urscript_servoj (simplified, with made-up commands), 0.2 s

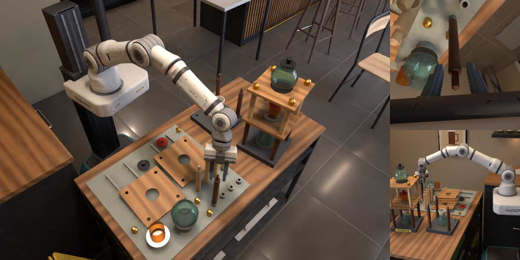R joints 3 57 56 -25 55 -111, 815 -121 199, 20 -35 -91, 87 50 0, 37. Torso joints 545. Camera 1094 -644 1082, -40 55 -73, 79 61 2
servoj([0.0590, 1.0012, 0.9859, -0.4298, 0.9603, -1.9386])
rq_move(170)
set_torso([0.545])

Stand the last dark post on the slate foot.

servoj([0.0692, 1.0398, 0.9675, -0.4345, 0.9365, -1.9382])
